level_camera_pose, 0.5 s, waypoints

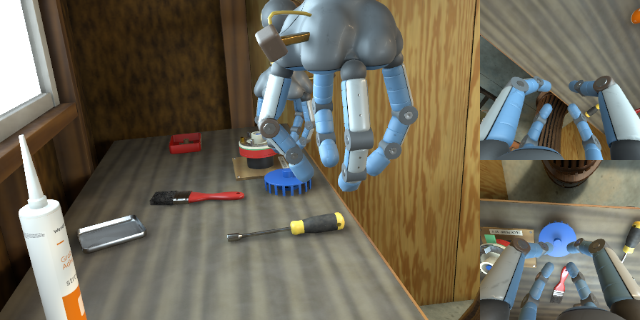R 82 319 1041, -1 100 -1, -61 -1 -79, 45, tips 0 -32 179, 32 0 179, 0 32 179, -32 0 179. L 95 178 483, 0 100 1, -100 0 -6, 56, tips 0 38 179, 37 0 179, 0 -38 179, -38 0 179. Base. Camera 1383, -3 32 95, 100 9 0
R520580510499600499439499421045t500500500i500500500m500500500r500500500 L524544371500600501400500494056t500500500i500500500m500500500r500500500 B500500500

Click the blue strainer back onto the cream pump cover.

R521581513499600499435499424045i500500499 L524545371500600501400500494056
